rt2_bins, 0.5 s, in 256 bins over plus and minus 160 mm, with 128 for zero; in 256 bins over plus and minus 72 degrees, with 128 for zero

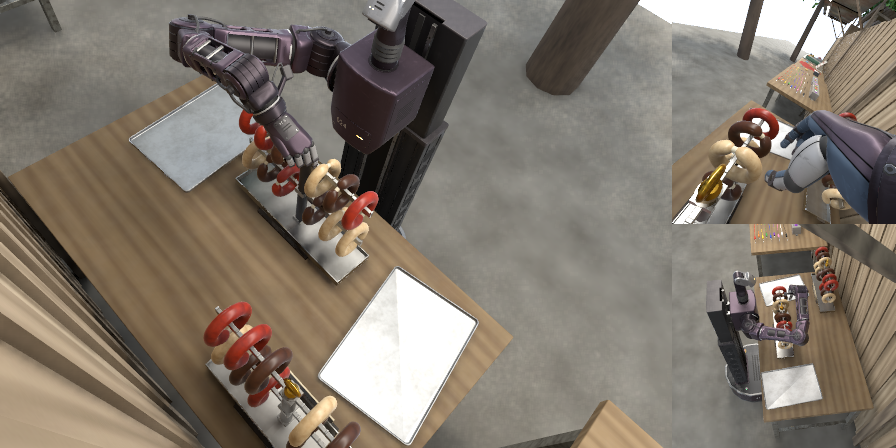R 336 44 380, -22 10 -97, 7 99 9, 22, tips 13 15 104, 13 63 105, 5 36 62, -9 34 55, -18 33 50. Base. Camera 796 439 1158, -43 -27 -86, -68 72 12

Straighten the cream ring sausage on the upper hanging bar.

0 115 137 126 121 131 131 186 128 128 128 128 128 128 128 128 128 128 128 128 128 128 128 128 128 128
